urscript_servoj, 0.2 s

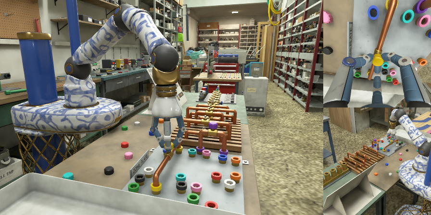R joints 6 51 -36 80 33 57 -34, 557 -258 66, 4 -1 -100, 97 -25 4, 20, tips 0 -17 146, 17 9 146, -15 9 146. Torso joints 591. Base. Camera 734 -857 338, -30 92 -24, 95 31 -1
servoj([0.1056, 0.8849, -0.6205, 1.3959, 0.5740, 1.0031, -0.5910])
rq_move(219)
set_thumb([0.000, -0.017, 0.146])
set_index([0.017, 0.009, 0.146])
set_middle([-0.015, 0.009, 0.146])
set_torso([0.591])
set_base([0.000, 0.000, 0.0000])

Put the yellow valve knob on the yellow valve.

servoj([0.1070, 0.8879, -0.6180, 1.3974, 0.5756, 0.9977, -0.5928])
rq_move(245)
set_thumb([0.000, -0.003, 0.139])
set_index([0.000, -0.002, 0.136])
set_middle([0.003, 0.000, 0.135])
set_base([0.000, 0.000, -0.0002])
